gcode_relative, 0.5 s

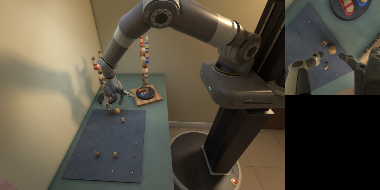R 633 -58 86, 0 0 -100, -67 -74 0, 47, tips 0 -40 176, 30 119 162, 0 30 177, -30 120 161. Base. Camera 432 596 692, 4 -77 -63, -100 -2 -4

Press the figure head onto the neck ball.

G91 G1 X0.2 Y0.9 Z-37.1 A-0.5 B0.0 C0.5 S39.5
M100 (thumb) 0.0 3.7 1.5
M100 (index) 0.0 2.1 -1.3
M100 (middle) 0.0 -1.2 1.7
M100 (ring) 0.0 1.5 -0.6
